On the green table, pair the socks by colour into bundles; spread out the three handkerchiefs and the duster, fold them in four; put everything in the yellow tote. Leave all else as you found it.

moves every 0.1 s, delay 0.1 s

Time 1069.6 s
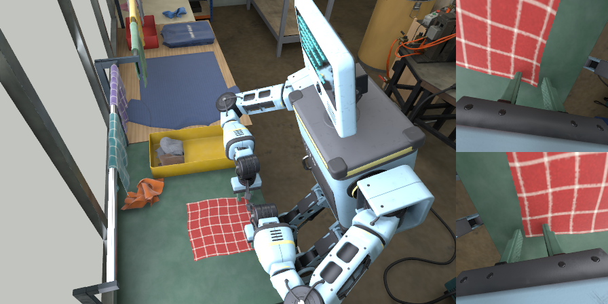C549 R524771424500600500403500476037e506711499 L534771373500600500597500524037e552702299

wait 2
R500501500 L500501500
R500503500 L500502500
R500503500 L500503500
R500503500
R500503500 L500502500
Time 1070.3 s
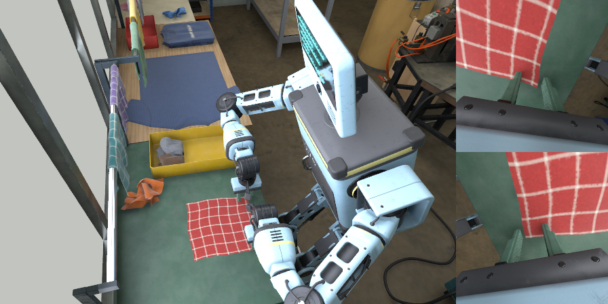C549 R523772424500600500403500476037e506712499 L534772373500600500597500524037e553702299

R500503500 L500503500
R500503500 L500503500
R500503500500500500494 L500502500500500500494
R499504500 L498503500
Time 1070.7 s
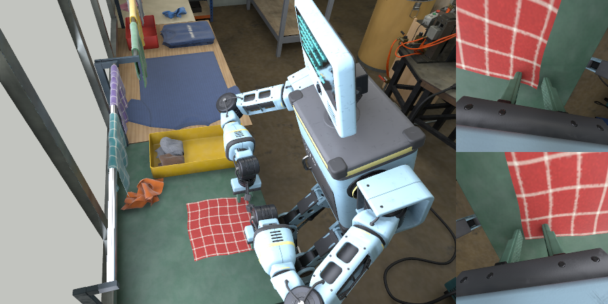C549 R523773423500600500403500476037e507712499 L534773373500600500597500524037e553702299

R497503500500500499493 L497503500500500500492
R497503499 L496503499
R496503499500501500493 L496503499500500500493
R496503500 L495502498
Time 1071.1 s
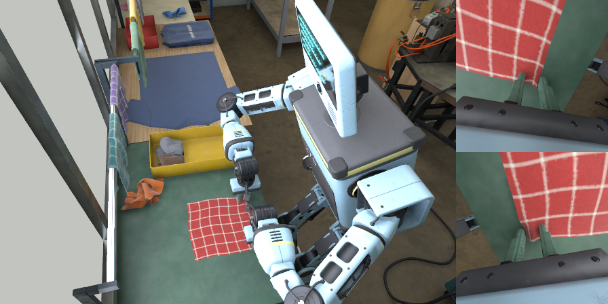C549 R523773423500600499403500476026e507712499 L533773373500600500597500524025e553703299

R496503500500500499495 L496502498500500499495
R495503500 L495502498
R495503500501500500493 L495502499500500500493
R495502500501500500493 L495502498500500500493
